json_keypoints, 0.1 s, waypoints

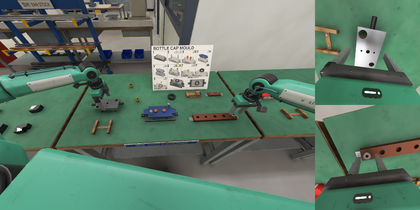R 563 -369 56, 1 -1 -100, -22 98 -1, 46. L 505 406 65, 0 0 -100, 97 22 0, 106. Camera 131 14 548, 63 11 -77, 17 -98 0
{"right": {"points": [562.0, -367.7, 175.8, 570.0, -400.7, 56.1, 555.4, -336.4, 55.6]}, "left": {"points": [504.6, 405.6, 184.9, 566.3, 419.8, 65.1, 443.6, 391.4, 64.7]}}

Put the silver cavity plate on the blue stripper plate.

{"right": {"points": [563.0, -368.8, 175.8, 570.1, -400.9, 55.8, 555.2, -336.8, 55.9]}, "left": {"points": [505.9, 403.8, 185.0, 566.8, 417.7, 64.7, 444.1, 389.3, 65.2]}}
